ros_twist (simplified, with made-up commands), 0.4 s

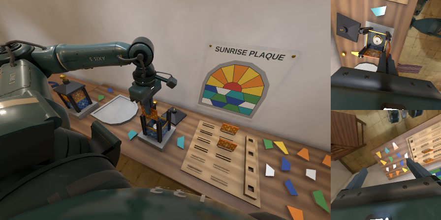R 373 -303 393, 0 0 -100, 0 100 0, 110. L 324 318 203, 0 0 -100, -99 -16 0, 3. Base. Head 39 42. Camera 94 53 522, 57 46 -67, 63 -78 0

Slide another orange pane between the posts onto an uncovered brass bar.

right_twist: {linear: {x: 0.000, y: 0.000, z: 0.000}, angular: {x: 0.00, y: 0.00, z: 0.00}}
right_gripper: {position: 0.110}
left_twist: {linear: {x: 0.002, y: 0.000, z: -0.016}, angular: {x: 0.00, y: 0.00, z: -0.02}}
left_gripper: {position: 0.000}
cmd_vel: {linear: {x: 0.000, y: 0.000}, angular: {z: 0.000}}
head: {pan: 0.00, tilt: 0.00}
